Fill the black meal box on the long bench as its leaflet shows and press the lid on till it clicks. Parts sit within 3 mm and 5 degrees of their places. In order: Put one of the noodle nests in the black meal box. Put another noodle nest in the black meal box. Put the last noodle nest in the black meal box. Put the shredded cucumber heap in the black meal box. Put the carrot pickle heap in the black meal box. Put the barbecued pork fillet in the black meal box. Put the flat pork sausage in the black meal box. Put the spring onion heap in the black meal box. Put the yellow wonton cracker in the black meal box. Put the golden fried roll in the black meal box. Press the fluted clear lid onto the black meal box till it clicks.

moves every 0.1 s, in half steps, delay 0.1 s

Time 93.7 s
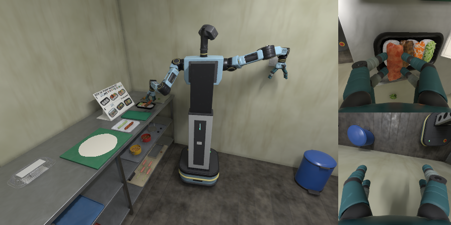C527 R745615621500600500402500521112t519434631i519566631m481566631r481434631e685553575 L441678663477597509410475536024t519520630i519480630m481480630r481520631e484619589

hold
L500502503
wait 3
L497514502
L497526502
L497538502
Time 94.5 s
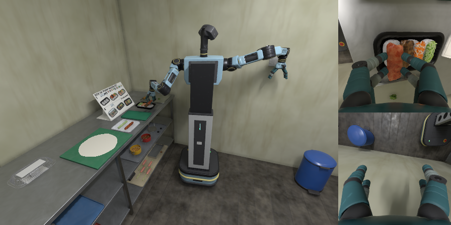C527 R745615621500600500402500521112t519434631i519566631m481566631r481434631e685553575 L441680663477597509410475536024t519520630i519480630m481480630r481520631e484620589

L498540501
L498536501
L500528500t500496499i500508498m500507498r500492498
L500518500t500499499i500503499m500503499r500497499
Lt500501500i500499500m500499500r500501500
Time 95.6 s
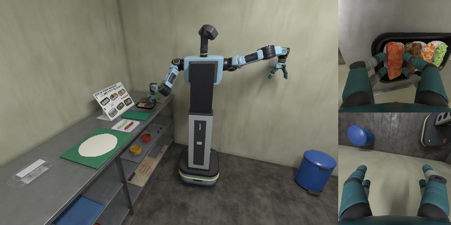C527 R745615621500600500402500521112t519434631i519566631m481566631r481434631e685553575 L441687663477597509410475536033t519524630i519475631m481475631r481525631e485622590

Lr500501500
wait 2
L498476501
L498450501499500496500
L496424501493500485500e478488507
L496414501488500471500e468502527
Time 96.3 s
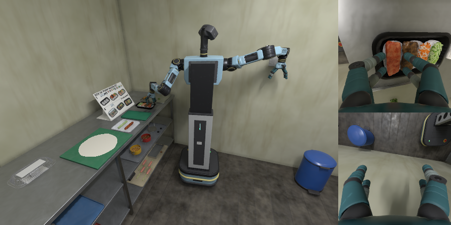C527 R745615621500600500402500521112t519434631i519566631m481566631r481434631e685553575 L441683663478597509410476536036t519526631i519474631m481474631r481526631e485621590

L494414502485500464500e458504540
L497424502486500463500
L497446502490500475500
hold
hold
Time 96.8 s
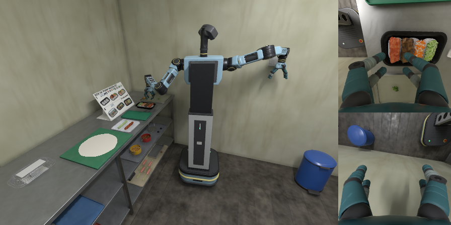C527 R745615621500600500402500521112t519434631i519566631m481566631r481434631e685553575 L441667663499600501407498537036t519526631i519474631m481474631r481526631e477620596

hold
L500500500499500498500
hold
hold
B503503495
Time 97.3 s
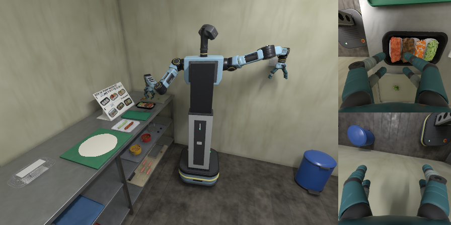C527 R745615621500600500402500521112t519434631i519566631m481566631r481434631e685553575 L441667663500600500407500537036t519526631i519474631m481474631r481526631e476620597

L498500501 B513510483
B526519467
B535526455
B537528453
B532524460
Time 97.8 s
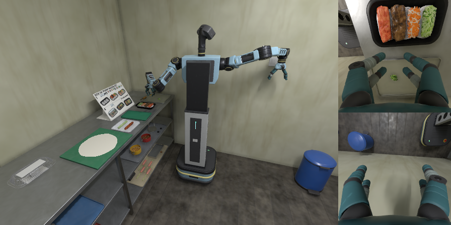C527 R738614616500600500406500533112t519434631i519566631m481566631r481434631e674553576 L442667695500600500412500548036t519526631i519474631m481474631r481526631e469620625

B520515474
hold
hold
L503494488
hold
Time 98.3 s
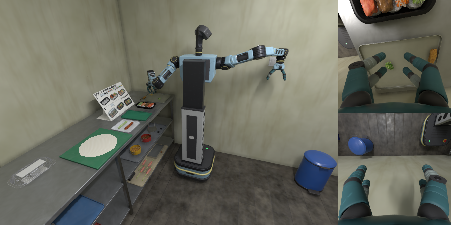C527 R737615612500600501407499537112t519434631i519566631m481566631r481434631e669553577 L444666705500600501414500552036t519526631i519474631m481474631r481526631e468620634

hold
hold
hold
hold
hold
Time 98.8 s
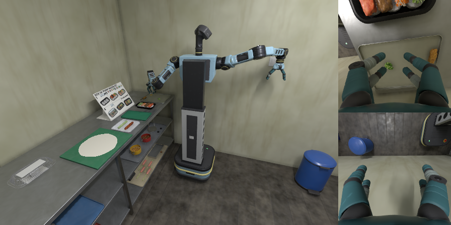C527 R736615613500600500407500537112t519434631i519566631m481566631r481434631e670553577 L444667706500600500414500552036t519526631i519474631m481474631r481526631e467620634

hold
hold
hold
Lt500502501i500499501m500498501r500501501
Lt500509503i500491503m500491503r500509503
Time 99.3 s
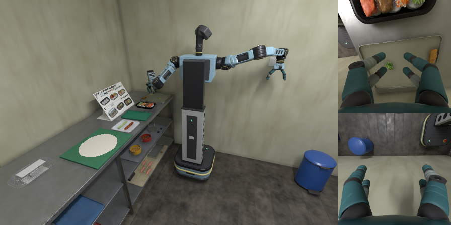C527 R737615613500600500407500537112t519434631i519566631m481566631r481434631e670553577 L444667706500600500414500552037t519527631i519473631m481474631r481527631e468620634

Lt500523503i500477503m500477503r500523503
Lt500530500i500468500m500468500r500533500
Lt500528497i500469497m500469497r500530497
Lt500518497i500480497m500480497r500520497
hold
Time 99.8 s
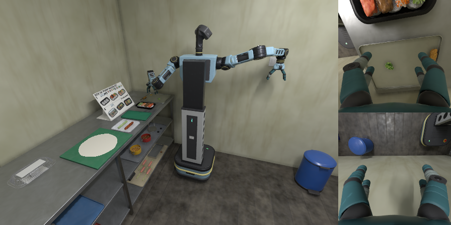C527 R737615613500600500407500537112t519434631i519566631m481566631r481434631e670553577 L444667706500600500414500552109t519563632i519438632m481438632r481562632e468620634

Lt500503499r500504499
hold
L505504506500496500500t500491500i500510500m500510500r500491500
L523512523500482500500t500488500i500512500m500512500r500488500
L539520540500470500500t500489500i500511500m500511500r500489500
L552530553500460500500t500490499i500511499m500511499r500490499
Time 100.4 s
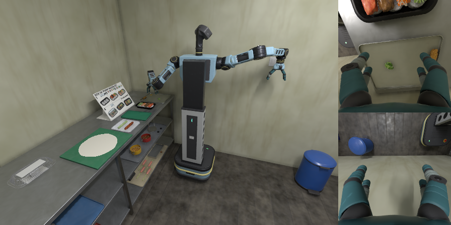C527 R737615613500600500407500537112t519434631i519566631m481566631r481434631e670553577 L446668708500600500412500547096t519556632i519444631m481444632r481557632e468622636

L558538559500454500500t500489499i500511499m500511499r500490499
L558548559500452500500t500489493i500511494m500511494r500489496e502524542
L553558552500450500500t500486486i500513487m500513487r500488489e505522539
L540570542502450499500t500484483i500517483m500516483r500482482
L531578529502452499500t500487486i500514485m500514485
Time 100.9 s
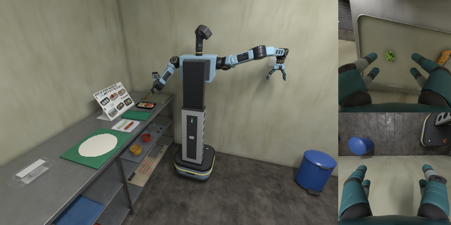C527 R737615613500600500407500537112t519434631i519566631m481566631r481434631e670553577 L456676718499600500402500519064t519539624i519459626m481459626r481542627e469627644

L518576516502458499500t500495494i500509490m500509490r500489488
L509564508500466500500t500498497i500503496m500504496r500496495
L502542503t500499499i500502498m500502498r500498497
L500520500t500498499i500502499m500502499r500499500
Lt500499499i500501499m500501499r500499499
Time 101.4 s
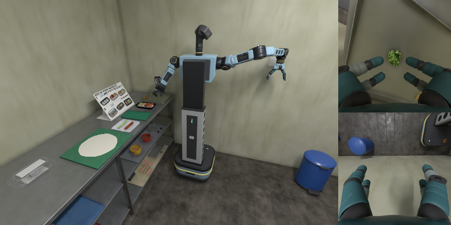C527 R737615613500600500407500537112t519434631i519566631m481566631r481434631e670553577 L460690722500600499400500491037t519526611i519474611m481474611r481526611e474632648

Lt500498499i500502499m500502499r500497499
Lt500500499i500500499m500500499r500500499
Lt500501500
Li500499500m500499500
L497508500502502499500
L497524500502512499500
L499538498502518499500
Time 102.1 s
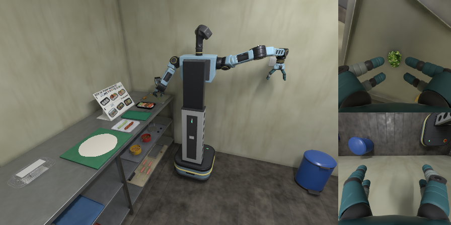C527 R737615613500600500407500537112t519434631i519566631m481566631r481434631e670553577 L460691722500600500400500491035t519526610i519474610m481474610r481526610e474632647

L500544500
L500540500500508500500
hold
hold
L500504500
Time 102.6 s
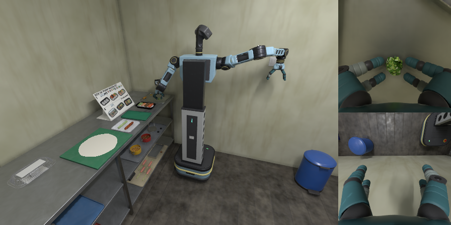C527 R737615613500600500407500537112t519434631i519566631m481566631r481434631e670553577 L460698722500600500400500499035t519526610i519474610m481474610r481526610e474633648

Lt500491499i500509499m500509499r500491499
Lt500489499i500511499m500511499r500489499
Lt500493499i500507499m500507499r500493499
Lt500496500m500505500
Lt500499498i500502498m500502498r500498498
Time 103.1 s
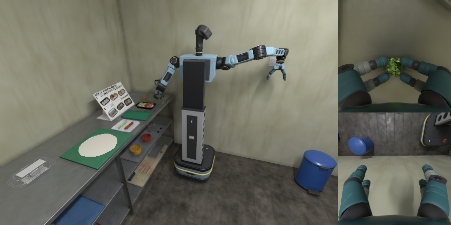C527 R737615613500600500407500537112t519434631i519566631m481566631r481434631e670553577 L460698722500600500400500499020t519517610i519481610m481482610r481518610e474633648

Lt500498498i500505497m500504497r500496497
hold
Li500503498m500502498r500497498
Lt500498499
hold
hold
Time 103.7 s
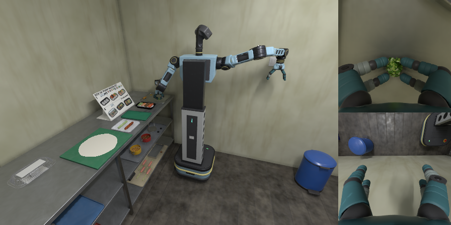C527 R737615613500600500407500537112t519434631i519566631m481566631r481434631e670553577 L460698722500600500400500499020t519518609i519481609m481482609r481518609e474633648

L497474500
L496444498500502500500
L490412487500508500500
L483392472500516500500m500503498
L469396443500520500500i500504498
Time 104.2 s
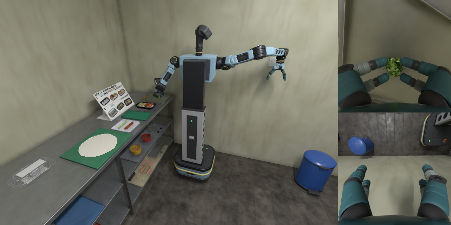C527 R737615613500600500407500537112t519434631i519566631m481566631r481434631e670553577 L460691722500600501400500500020t519517609i519481609m481482609r481518609e473631646

L453410417499522498500t500498498m500504498r500496498
L439438396497522500500
L432462383497522500500e517454411
L427482377498522501500e538468415
L426492375498522501500e551482425
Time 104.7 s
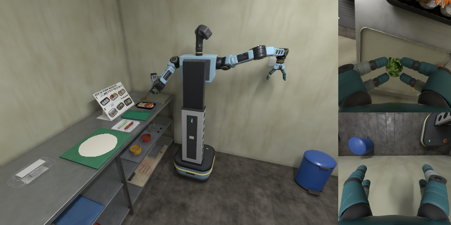C527 R737615613500600500407500537112t519434631i519566631m481566631r481434631e670553577 L451674705500600501401500515020t519518608i519482609m481482609r481518609e471622632

L426502375498522501500e559494439
L429508376498522501500e561504455
L435520384498520501500e554506468
L442532396498518501500e539500475
L455544423498516501500e523500484
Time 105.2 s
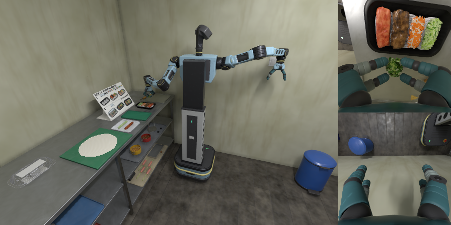C527 R737615613500600500407500537112t519434631i519566631m481566631r481434631e670553577 L435675678501600501405500531020t519518608i519482609m481482609r481518609e484621618

L469548448498512501500e518508496
L483536472498508501500e512512503
L491520489
Lt500498500m500503498r500497499
Li500503498r500498499
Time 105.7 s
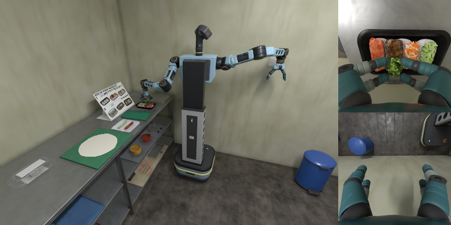C527 R737615613500600500407500537112t519434631i519566631m481566631r481434631e670553577 L430682669501600501407500538020t519518608i519482609m481482609r481518609e486622618

hold
hold
L501522502
L501540502498498501500
L501548502
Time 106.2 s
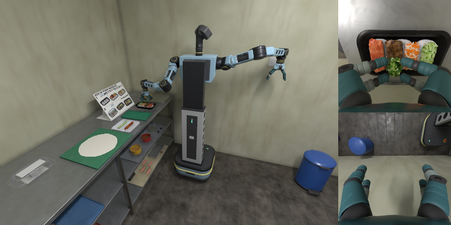C527 R737615613500600500407500537112t519434631i519566631m481566631r481434631e670553577 L430684669500600500407500538020t519518609i519482609m481482609r481518609e487623619

L501544502t500499499i500502499m500502499r500498499
Li500501500m500501500r500499500
L501516502t500501500i500499500m500499500r500501500
Lt500504500i500496500m500497500r500504500
Lt500505500i500495500m500495500r500505500
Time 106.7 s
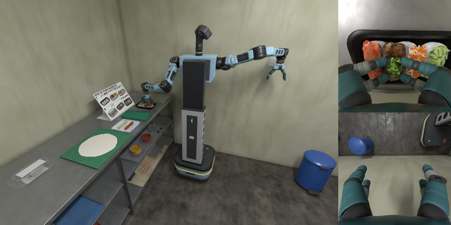C527 R737615613500600500407500537112t519434631i519566631m481566631r481434631e670553577 L431690669500600500407500537020t519518609i519481609m481482609r481519609e487624620

Li500497500m500496500
L498500501i500498500r500502500
hold
hold
hold
L498476501
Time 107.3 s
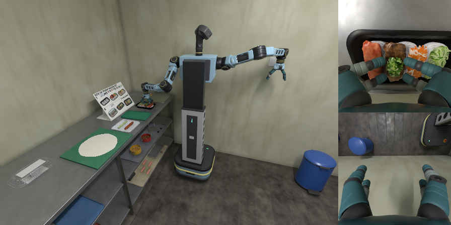C527 R737615613500600500407500537112t519434631i519566631m481566631r481434631e670553577 L431690669500600500407500537030t519523609i519477609m481477609r481523609e487624620

L498448507
L499424528
L500416558t500501500i500499500m500499500r500501500
L501430593499498498500e452508542
L501452618
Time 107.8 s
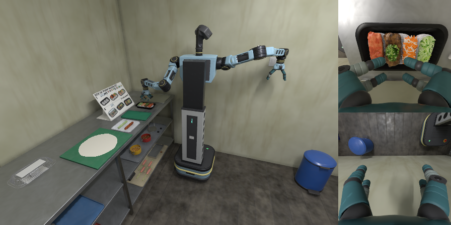C527 R737615613500600500407500537112t519434631i519566631m481566631r481434631e670553577 L431678674499600500407499537031t519523609i519476609m481477609r481524609e485622619

L502474636502496499500
L501486641
L502492643
L502496643500498500500e434498597
L504498642500498500500e437490602
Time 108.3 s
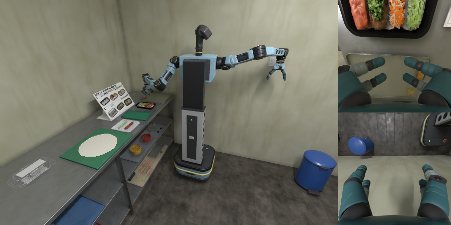C527 R737615613500600500407500537112t519434631i519566631m481566631r481434631e670553577 L431674702500600500406500535032t519524609i519476609m481476609r481524609e472625635

L504498642500496500500
L503498640
L502500643
L502502643503498500500
L502506643
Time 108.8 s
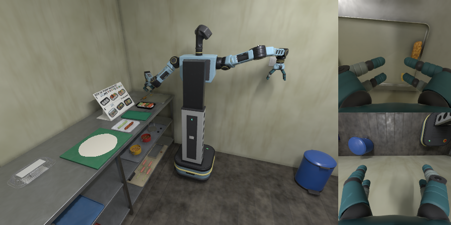C527 R736615613500600500407500537112t519434631i519566631m481566631r481434631e670553577 L432674734501600499406501533032t519524609i519476609m481476609r481524609e460622664

L503516637503496500500
L502530630e512474630
L500550607e526482614
L499566580504498502500e535492594
L498572547
